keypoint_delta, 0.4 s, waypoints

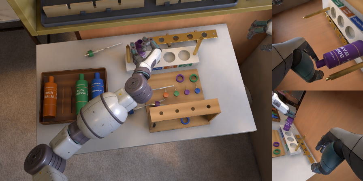R 485 926 541, -23 95 20, -72 -31 62, 50, tips 21 23 153, 30 93 155, 6 93 154. L 12 983 565, -45 26 85, -88 0 -47, 20, tips 22 -30 153, 23 -87 155, 9 -55 92. Base. Camera 1195, 0 94 34, 100 0 0

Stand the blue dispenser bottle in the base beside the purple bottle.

R500500500503501497496498503t500500500m500499499 L488452501509525498519524499t500500500i500500500m500500501 B500500500
